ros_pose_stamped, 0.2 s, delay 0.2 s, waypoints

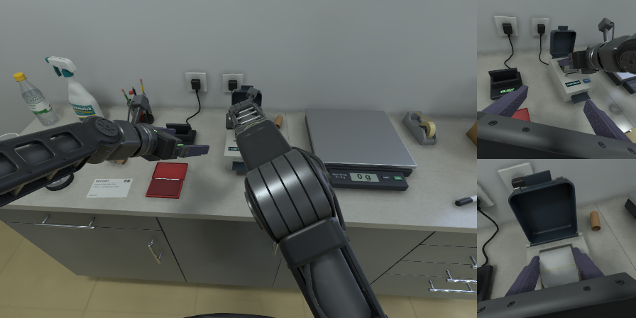R 735 20 95, 71 0 -70, 1 -100 0, 62. L 538 173 195, 69 -39 -61, -50 -87 0, 109. Camera 52 6 646, 69 4 -73, 6 -100 0
right_pose: {position: {x: 0.7346, y: 0.0204, z: 0.0953}, orientation: {x: 0.922, y: 0.003, z: 0.386, w: 0.000}}
right_gripper: {position: 0.0619}
left_pose: {position: {x: 0.5384, y: 0.1731, z: 0.1946}, orientation: {x: 0.868, y: -0.231, z: 0.425, w: 0.112}}
left_gripper: {position: 0.1088}

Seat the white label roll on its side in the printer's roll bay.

right_pose: {position: {x: 0.7344, y: 0.0204, z: 0.0933}, orientation: {x: 0.923, y: 0.004, z: 0.385, w: 0.001}}
right_gripper: {position: 0.0739}
left_pose: {position: {x: 0.5382, y: 0.1726, z: 0.1945}, orientation: {x: 0.867, y: -0.230, z: 0.426, w: 0.114}}
